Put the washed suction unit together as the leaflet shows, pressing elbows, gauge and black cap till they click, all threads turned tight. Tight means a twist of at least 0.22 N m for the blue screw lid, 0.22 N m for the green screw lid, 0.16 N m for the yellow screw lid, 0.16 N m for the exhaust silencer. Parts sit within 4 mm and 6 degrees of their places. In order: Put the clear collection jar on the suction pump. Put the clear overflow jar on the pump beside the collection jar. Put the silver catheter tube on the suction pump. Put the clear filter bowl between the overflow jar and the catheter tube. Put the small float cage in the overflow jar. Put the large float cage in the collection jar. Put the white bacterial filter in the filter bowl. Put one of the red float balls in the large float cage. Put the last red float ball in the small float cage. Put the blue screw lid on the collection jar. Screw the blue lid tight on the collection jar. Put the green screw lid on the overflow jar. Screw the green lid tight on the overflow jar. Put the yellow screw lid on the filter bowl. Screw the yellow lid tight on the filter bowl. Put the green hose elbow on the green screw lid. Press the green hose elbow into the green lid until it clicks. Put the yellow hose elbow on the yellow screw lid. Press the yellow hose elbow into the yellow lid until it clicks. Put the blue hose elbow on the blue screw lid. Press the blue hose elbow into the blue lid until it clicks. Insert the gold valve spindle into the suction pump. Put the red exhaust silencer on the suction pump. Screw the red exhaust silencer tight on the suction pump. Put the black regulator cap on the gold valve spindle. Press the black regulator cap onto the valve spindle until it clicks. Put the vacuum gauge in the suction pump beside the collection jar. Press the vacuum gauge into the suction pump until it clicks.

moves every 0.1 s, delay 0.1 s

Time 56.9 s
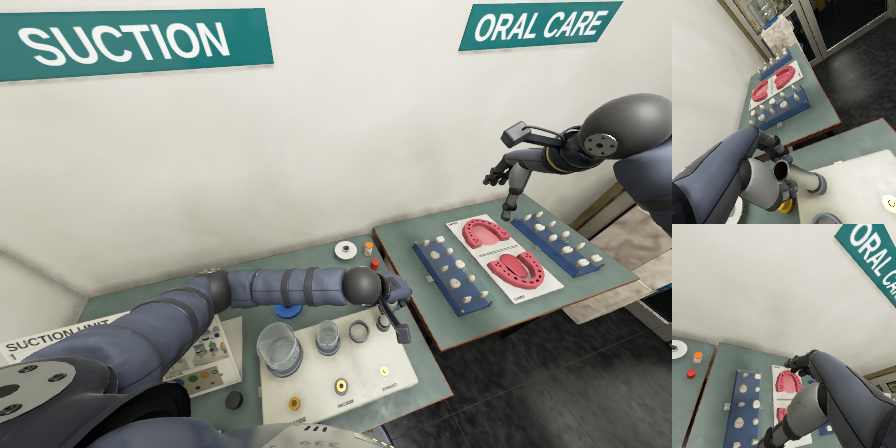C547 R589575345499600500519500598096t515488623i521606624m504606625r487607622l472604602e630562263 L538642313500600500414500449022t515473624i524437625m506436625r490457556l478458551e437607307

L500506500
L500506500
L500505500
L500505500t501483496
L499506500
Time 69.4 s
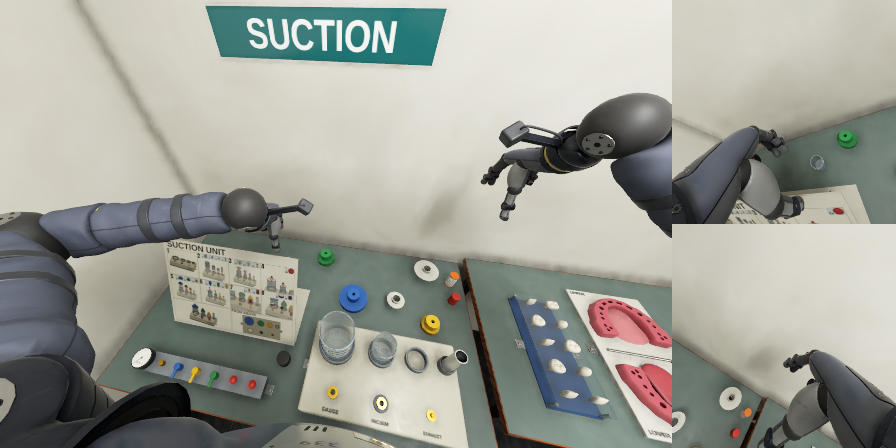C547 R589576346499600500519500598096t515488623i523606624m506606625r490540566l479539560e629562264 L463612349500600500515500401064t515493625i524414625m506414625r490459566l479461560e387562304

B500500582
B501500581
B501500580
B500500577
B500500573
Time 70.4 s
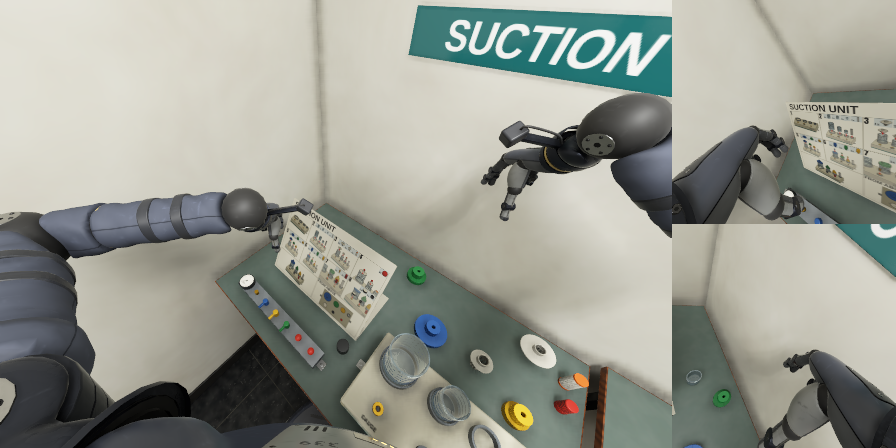C547 R589575345500600500519500598096t515488623i523606624m506606625r490540566l479539560e631562261 L463612349500600500515500401064t515493625i524414625m506414625r490459566l479461560e389563306

B500500533
R501500499 L501499500 B500500524
B500500515
R502500499 L502500500 B500500506
R502500499 L502500500
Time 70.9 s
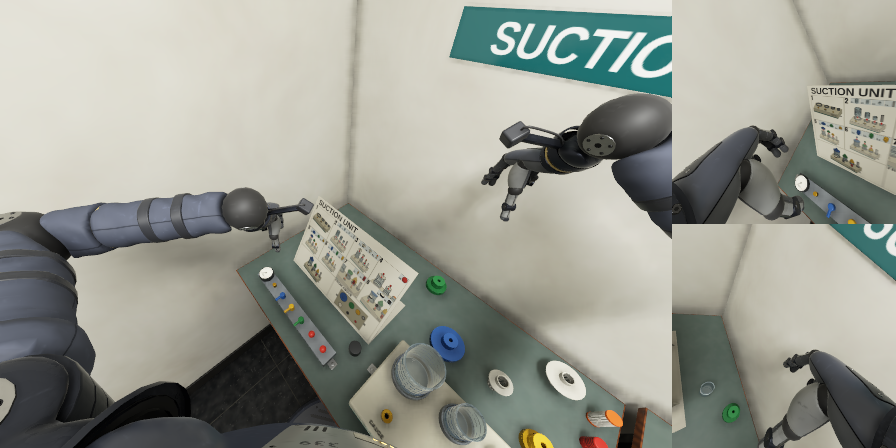C547 R589576345500600500519500598096t515488623i523606624m506606625r490540566l479539560e630562263 L463612349500600500515500401064t515493625i524414625m506414625r490459566l479461560e388563304

hold
hold
hold
R495510503500497500500t500503501i500494501m500497500
R491522506500494500500t500511501i500485501m500488500
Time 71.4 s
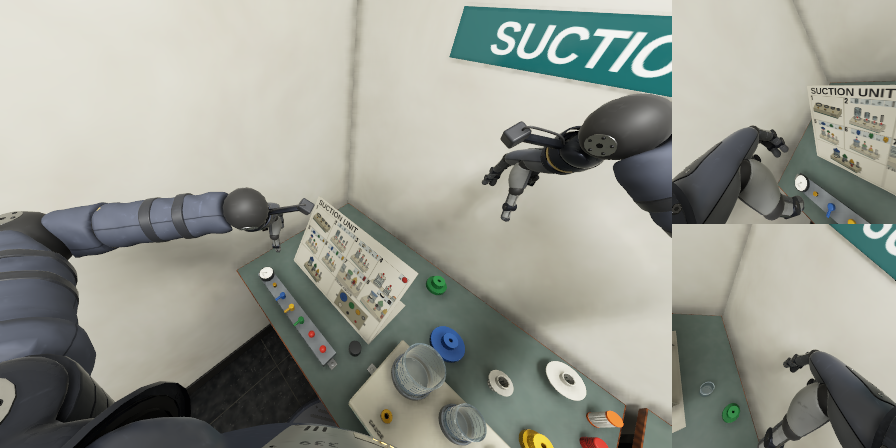C547 R589576345499600500519500598096t515488623i523605624m506606625r490540566l479539560e630562263 L463612349500600500515500401064t515493625i524414625m506414625r490459566l479461560e388563305

R487534510500490500500t500512501i501486501m500488500
R484542513500486500500t500513500i501489500m500488500
R481547514500483500500t500510500i500496500m500490500
R479548514501482500500t500506500i500497500m500495500
R480548514501482500500i499500500m501500500
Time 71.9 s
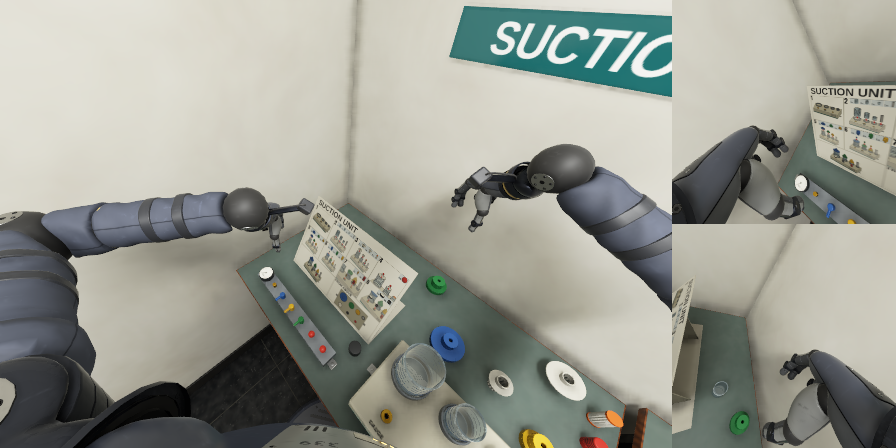C547 R581597352500600500495500600068t515505624i524588626m506589625r490540566l479539560e628570264 L463612349500600500515500401064t515493625i524414625m506414625r490459566l479461560e388563304

R481548513501481500500t500509500i500495500m500497500r500500499l500500499
R482548512500481500500t500501500i500499500m500498500r501500500l500500499
R483547512500481500500t500509500i500496500m500494500r500500499e488515508
R484547512501481500500t500496500i500501500m500499500r500500501l500500501e487514509
R485547511501482500500m500501500
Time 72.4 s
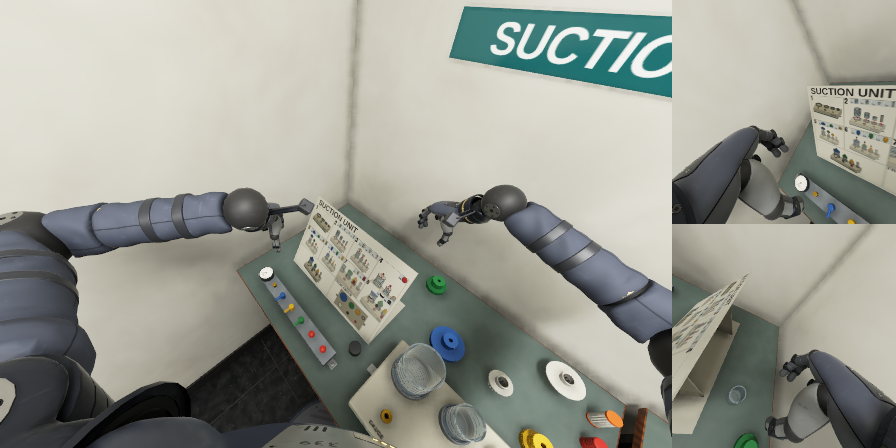C547 R571623359500600500460500592057t515513625i524584626m506585625r490540565l479539559e622581268 L463612349500600500515500401064t515493625i524414625m506414625r490459566l479461560e388563304

R486549509500482500500m500502500
R488550509500481500500
R490552508501481500500
R491553507501482500500
R493551505501484500500
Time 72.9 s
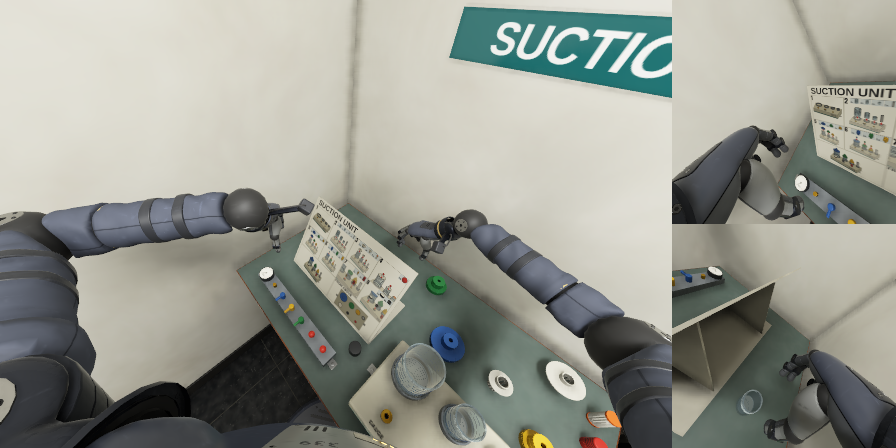C547 R564651363500600499431500573064t515507624i524586626m506586625r490540566l478539560e611590274 L463612349500600500515500401064t515493625i524414625m506414625r490459566l479461560e388563304

R495545504501486500500
R498535502501490499500
R499524500501493499500
R500512500
hold
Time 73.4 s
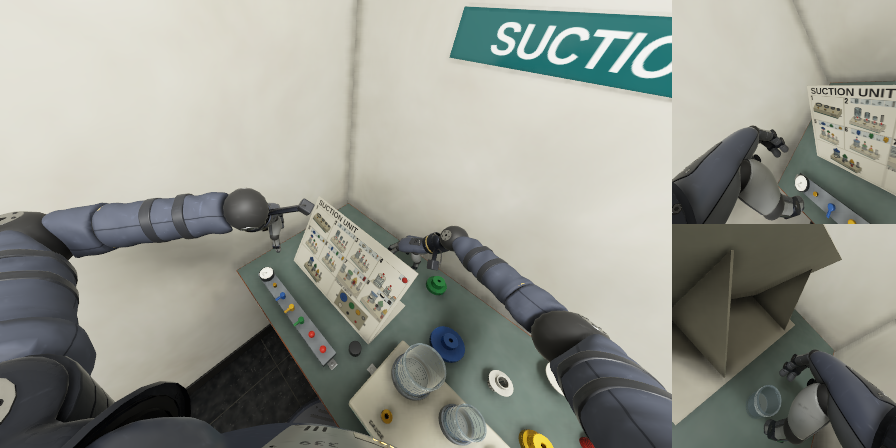C547 R562670365500600500418500557064t515507624i524586626m506586625r490540566l478539560e598598279 L463612349500600500515500401064t515493625i524414625m506414625r490459566l479461560e388563304

R501499500500500500500
hold
hold
hold
R500506500
R499514499
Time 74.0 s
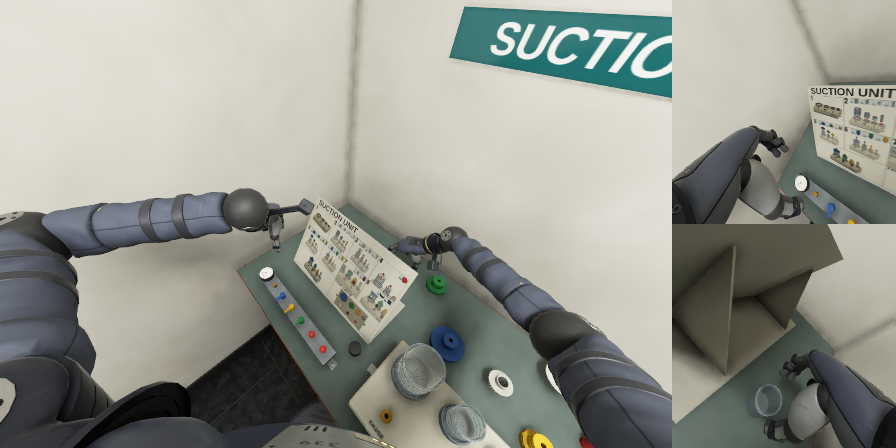C547 R562670365500600500418500557064t515507624i524586626m506586625r490540566l478539560e597598280 L463612349500600500515500401064t515493625i524414625m506414625r490459566l479461560e388563304

R499518499
R500519499
R499517500
R500513500
R500506500
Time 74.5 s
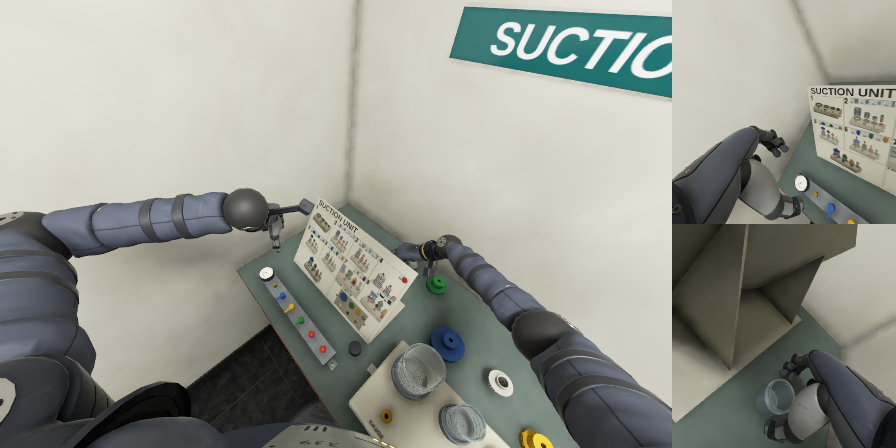C547 R562679365500600500418500557064t515507624i524586626m506586625r490540566l478539560e591601281 L463612349500600500515500401064t515493625i524414625m506414625r490459566l479461560e388563304

hold
R500500500
hold
Rt500504500i500497500m500496500
Rt500505500i500496500m500495500
Rt500505500i500496500m500495500
Rt500504500i500495500m500495500
